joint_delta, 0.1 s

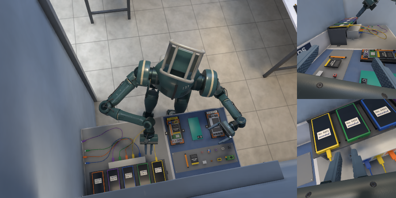R joints 72 40 -69 122 -142 86 66, 522 -111 1033, 74 11 -66, 14 -99 0, 20. L joints -17 25 42 116 115 -83 97, 349 320 1000, 55 -83 -7, -80 -50 -35, 110. Torso joints 390. Base. Camera 690 -162 2515, -33 0 -94, -13 99 5

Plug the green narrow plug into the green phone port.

R497547519531495562550500 B500500500
